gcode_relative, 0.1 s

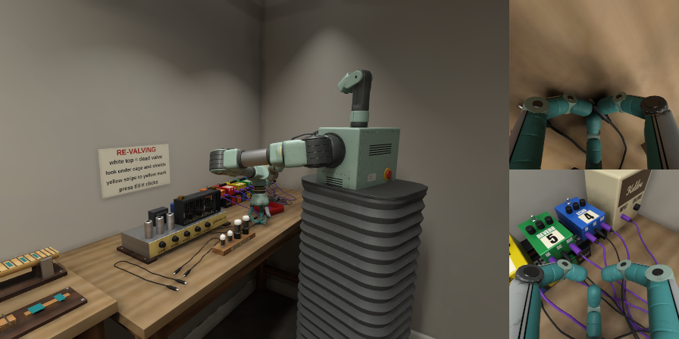R 701 -108 133, 78 -31 -54, -58 -67 -46, 20, tips 0 -18 132, 16 9 132, -15 9 133. L 407 168 0, -14 8 -99, -97 -20 12, 8, tips 0 13 132, 9 -6 131, -9 -6 132. Base. Camera -562 928 482, 79 -59 -17, -60 -80 1

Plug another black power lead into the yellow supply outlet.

T2 G91 G1 X0.0 Y0.0 Z0.0 A0.0 B0.0 C0.0 S0.0
T2 M100 (thumb) 0.0 2.6 1.8
T2 M100 (index) 1.1 -2.8 2.0
T2 M100 (middle) 0.0 -3.4 1.0
